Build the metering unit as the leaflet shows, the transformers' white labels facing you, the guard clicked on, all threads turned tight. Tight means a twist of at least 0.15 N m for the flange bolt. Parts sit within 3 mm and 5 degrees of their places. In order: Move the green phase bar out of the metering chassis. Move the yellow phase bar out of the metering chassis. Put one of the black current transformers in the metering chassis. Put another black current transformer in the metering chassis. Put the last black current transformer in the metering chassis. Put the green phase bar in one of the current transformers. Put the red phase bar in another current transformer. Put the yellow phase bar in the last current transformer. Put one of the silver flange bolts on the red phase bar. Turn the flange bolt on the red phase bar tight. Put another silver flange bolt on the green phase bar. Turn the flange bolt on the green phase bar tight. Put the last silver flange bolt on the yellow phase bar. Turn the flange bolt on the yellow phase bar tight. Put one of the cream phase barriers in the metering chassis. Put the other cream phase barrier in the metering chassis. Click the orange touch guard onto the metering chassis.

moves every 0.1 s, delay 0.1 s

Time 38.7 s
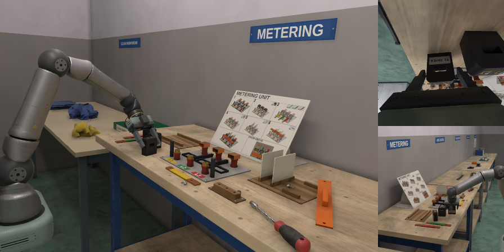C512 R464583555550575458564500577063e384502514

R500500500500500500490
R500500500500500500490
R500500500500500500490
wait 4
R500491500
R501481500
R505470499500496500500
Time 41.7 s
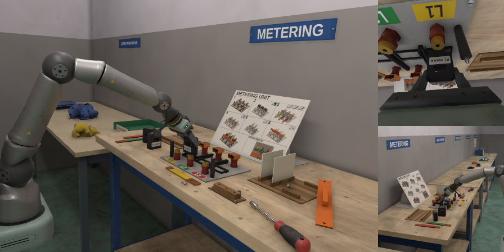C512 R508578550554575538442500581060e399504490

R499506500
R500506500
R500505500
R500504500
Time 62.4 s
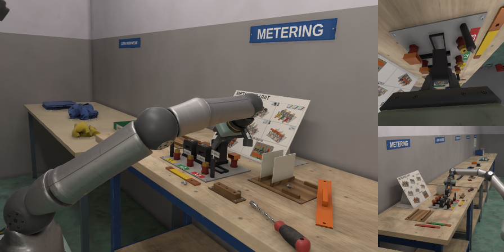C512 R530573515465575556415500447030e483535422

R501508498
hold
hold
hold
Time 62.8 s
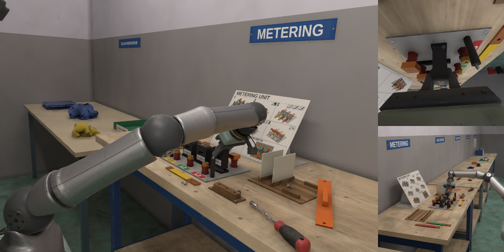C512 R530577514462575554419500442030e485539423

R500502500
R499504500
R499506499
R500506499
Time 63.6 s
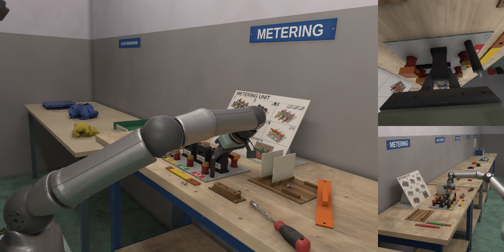C512 R530581514462576553419500442030e485539422

hold
R500500500500500500510
hold
hold
hold
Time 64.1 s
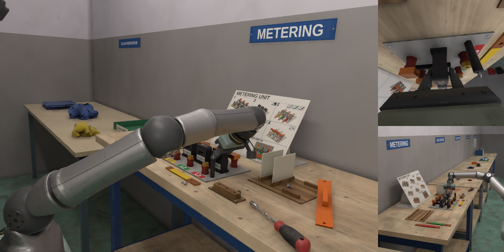C512 R530581514462576553419500442040e485539422

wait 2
R502491497
R504480494
R503471493
R499469494500504500500
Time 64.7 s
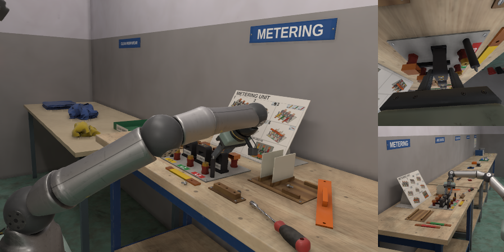C512 R531577512462576553419500442040e485538422

R488472501500517500500e478471477
R478479506500528500500e462456467
R477487507500525500500e461460476
R483493506500516500500
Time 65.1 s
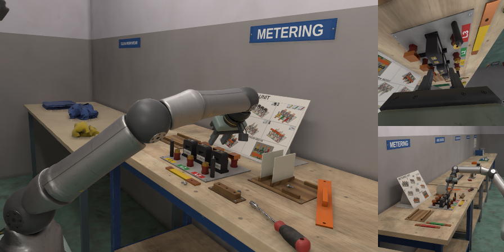C512 R525564513479576561406500467040e471522413

R493497503500508500500
hold
hold
R500500500
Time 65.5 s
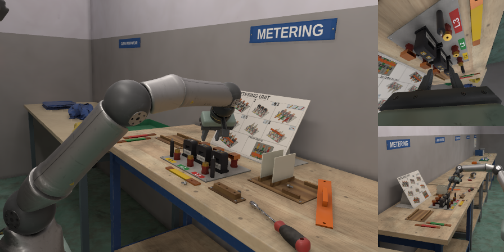C512 R522563514485576563403500478040e467519412

hold
B500503500
B500509500
B500519500
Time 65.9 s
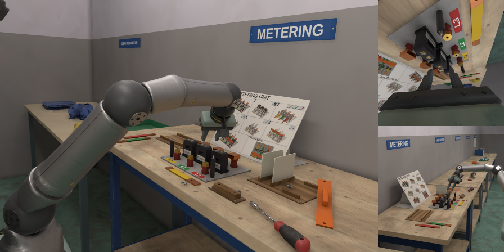C512 R521563515485576563403500477040e466519413

B500529500
B500538500
B500545500
B500552500
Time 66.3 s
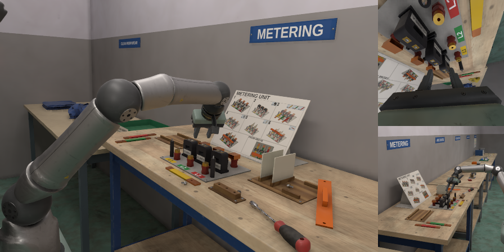C512 R513563526485576563403500477040e460519422

B500558500
B500562500
B500565500
B500567500
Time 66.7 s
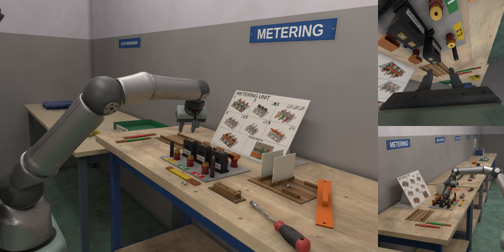C512 R496563550485576563403500477040e441519448

B500567500
B500566500
B500563500
B500559500
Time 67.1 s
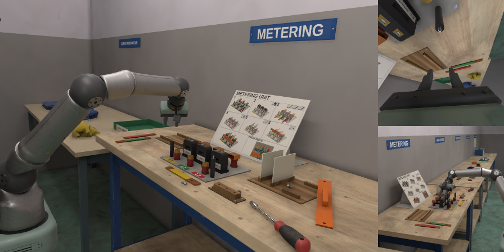C512 R479563574485576563403500477040e424519473

B500553500
B499547500
B499539500
B501531500
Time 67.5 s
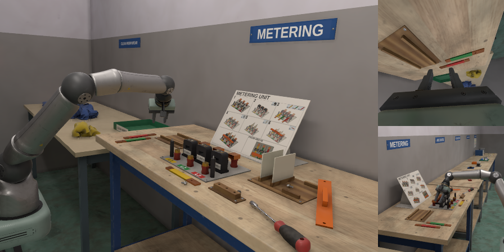C512 R466563592485576563403500477040e412519490

B501522500
B499512500
hold
hold
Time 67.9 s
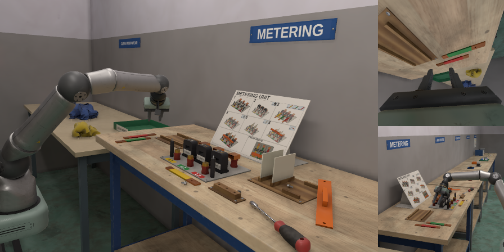C512 R463563597485576563403500477040e408519495

hold
hold
hold
R494504502500504500500
R487508504500509500500
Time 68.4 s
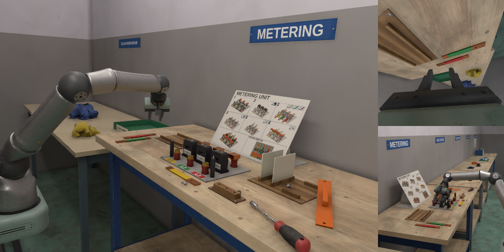C512 R463563597486576564402500478040e407518494

R478511507500517500500
R473516509500526500500
R468519509499535500500
R468521508499540500500
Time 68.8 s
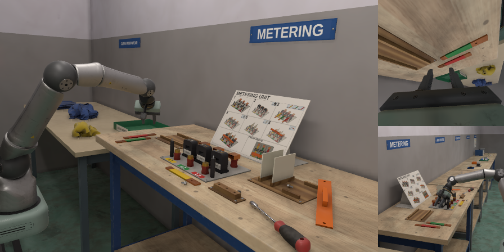C512 R454568600502576565400500503040e394509494

R473518506499534500500
R481513503500525500500
R485511502500520500500
R483510503499519500500
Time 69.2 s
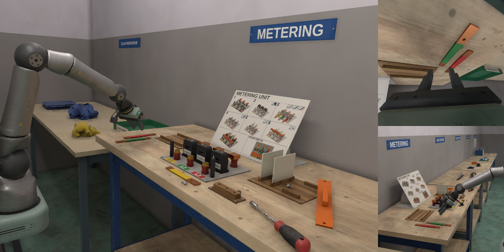C512 R443576602533576556414500551040e367497508

R483510503499519500500
R481510503500517500500
R481510503500516501500
R485509503500513500500
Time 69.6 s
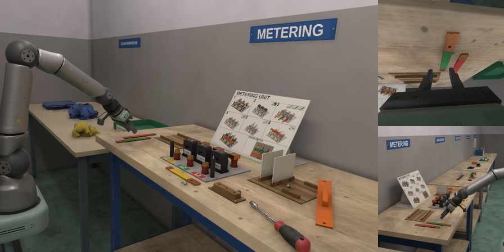C512 R434581604548577543433500574040e356495515

R489507502500509500500
R494503501
hold
hold
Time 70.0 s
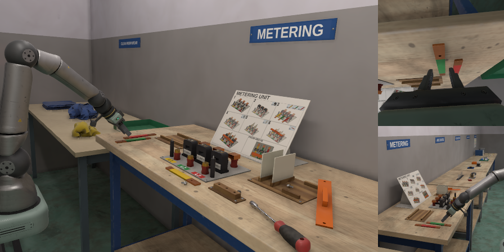C512 R430584604552577537442500581040e356495516

hold
hold
hold
R501501499
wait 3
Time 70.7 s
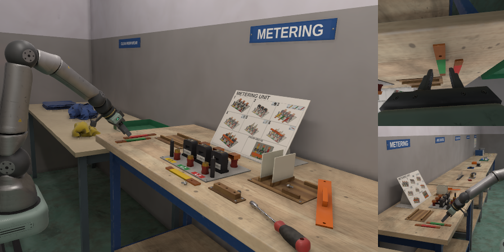C512 R430584604552577537442500581040e356495516

R501506502
R502512504501500500500
R503513504
R502510502e506502506
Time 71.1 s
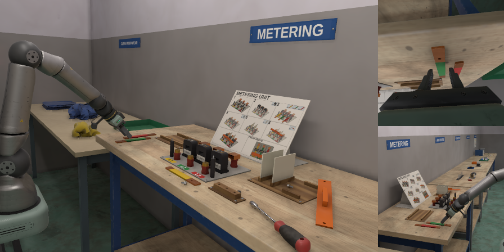C512 R431587605552577538442499581040e359496517

R502509502
R502508502
R503505500
hold
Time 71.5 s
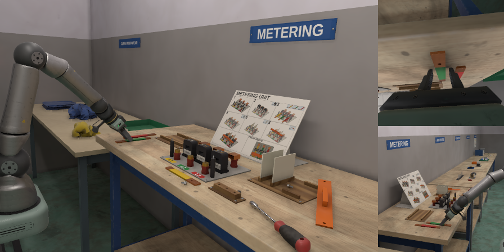C512 R432591606552577538442499581040e362497519

hold
R500500500500500500460
hold
hold
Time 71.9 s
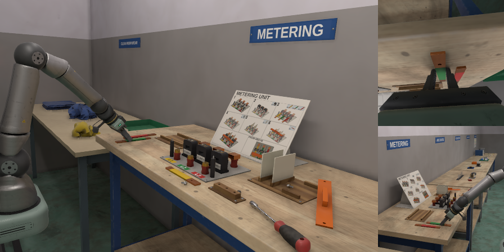C512 R432591606552577538442499581025e362497519

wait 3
R500490500
R501479498
R505470490500500499500
R512466481
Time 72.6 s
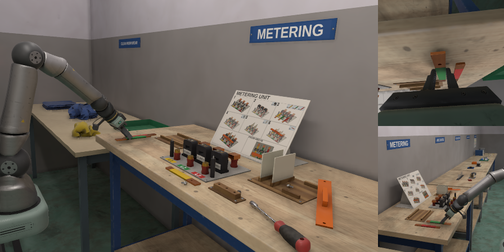C512 R432585605552577538442499581025e357496516

R517462471
R522461465
R524463461
R526467458
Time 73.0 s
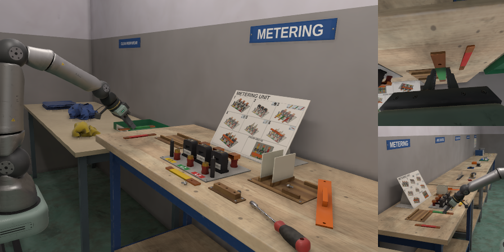C512 R440569592552577538442500581025e345495512

R527473455
R529481453
R530489451
R531495450
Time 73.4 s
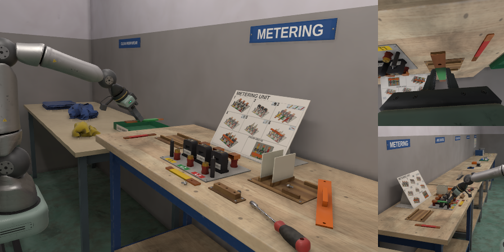C512 R453559571552577538442499581025e343494509

R531498450
R531500449
R530503449
R530507450
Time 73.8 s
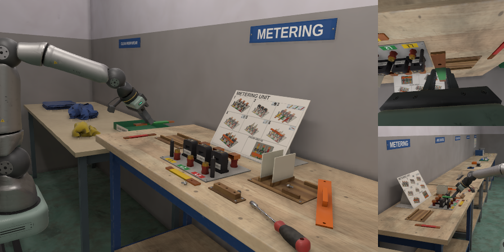C512 R466558549552577538442500581025e350495508

R530512451
R529518453
R528524455
R526529458
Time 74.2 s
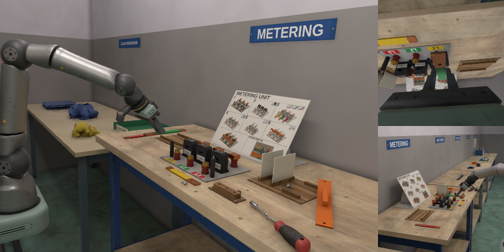C512 R479565528552577538442500581025e363496507

R522528463
R518525470
R513519478
R508512486
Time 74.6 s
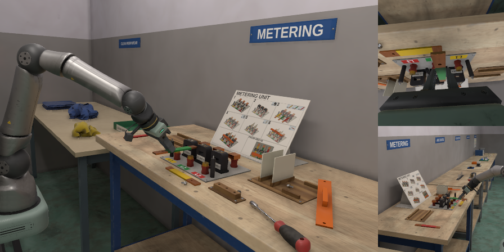C512 R488577512552577538442500581025e376499503

R503505493
hold
hold
R500499501501500500500
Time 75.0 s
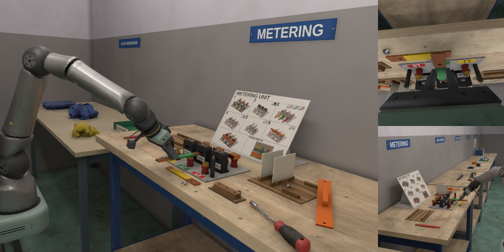C512 R490579509552577538442500581025e377500503

hold
hold
R503499503
R508499507
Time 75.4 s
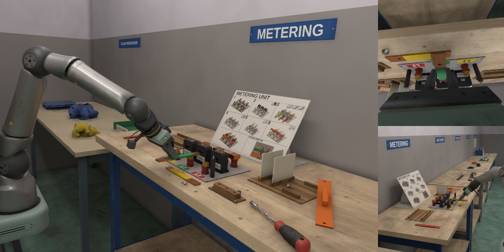C512 R491579510552576538442499581025e378500503

R514499510
R517499512
R520500515
R522500517
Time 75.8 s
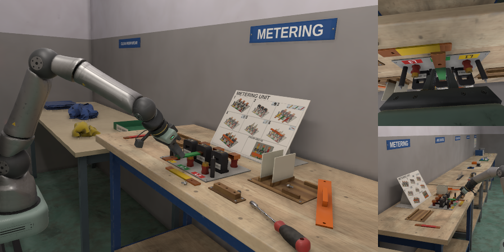C512 R498579515552577538442499581025e384502504

R521500516
R519500513
R516499511
R514499510
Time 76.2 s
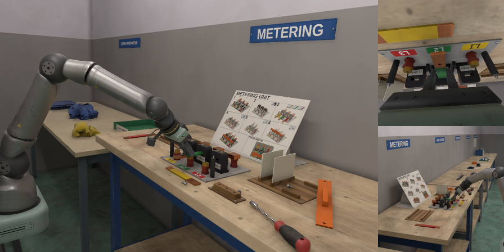C512 R507580522552577538442499581025e391506506

R511499508
R510500507
R509500507
R509499507
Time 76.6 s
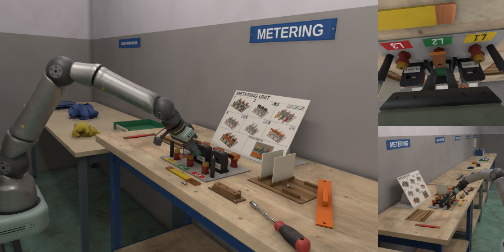C512 R511580525552577538442499581025e394507507

hold
hold
hold
R500500500500500500510
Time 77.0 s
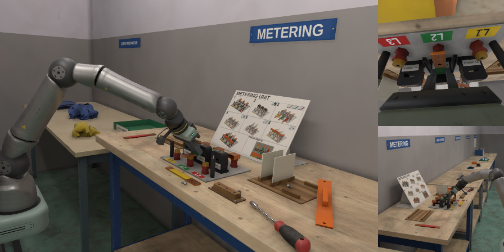C512 R513580526552577538442499581025e395509508

R500500500500500500508
R500501500
hold
hold
hold
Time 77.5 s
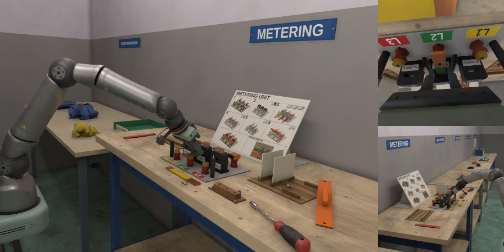C512 R513580526552576538442499581033e396509508

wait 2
R498491499
R495480498499498501500
R492469504498490502500
R489465515497480503500
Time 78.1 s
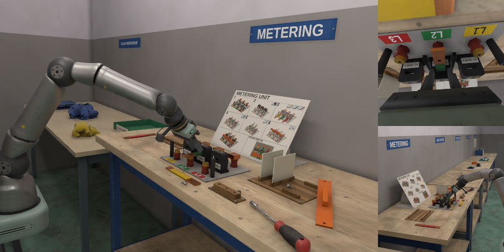C512 R511574526550577539439499579033e394508508

R480477531496473504500
R471493545495469504509
R467501552493465504500
R467501551492462503500
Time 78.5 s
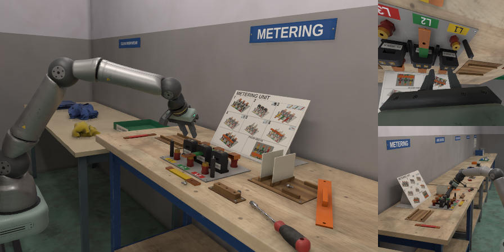C512 R501566541526583550412500547042e396509510

R467502551492460502500
R467501549491458501500
R468501548490457499500
R468502547491456498500
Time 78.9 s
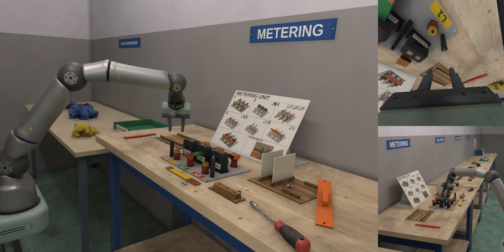C512 R486566563494590543401500486042e403514518

R469501546491455496500
R471501546492454494500
R471501547493454493500
R472502547494455492500
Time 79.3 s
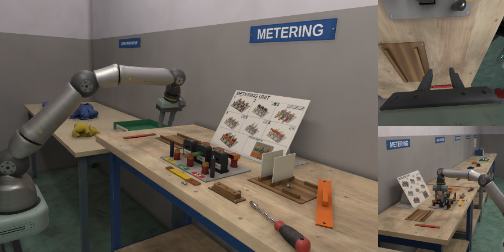C512 R473567584478596520434500425042e407521532

R473505547496456491500
R474508547498456491500
R476513547499458491500
R477518547500461491500
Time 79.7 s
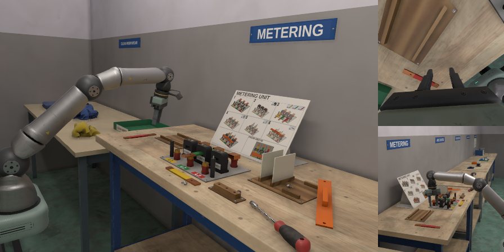C512 R461570605485599501496500400042e403525546

R477521546502464492500
R477524544503468494500
R480524539503475495500
R484520532502481496500
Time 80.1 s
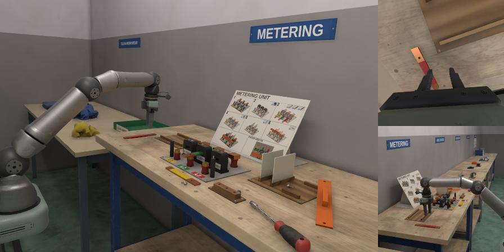C512 R452578623495600498543500409042e400526553

R488514523502488498500
R492510516502493499500
R496505507501497499500
R499501502
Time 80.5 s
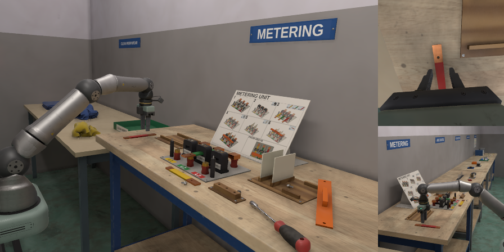C512 R447585634500600500561500420042e398529558

R501500500500500500500
hold
hold
R500505499
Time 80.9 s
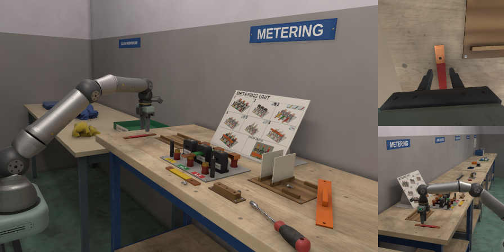C512 R447586634500600500561500421042e398529558

R501512500
R501513500
R500511500
R500509500
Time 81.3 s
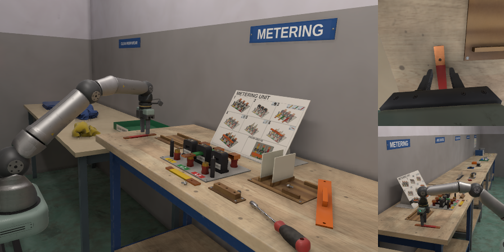C512 R447590634500600500561500421042e399529558

R500509500
hold
R500501500
R500500500500500500460
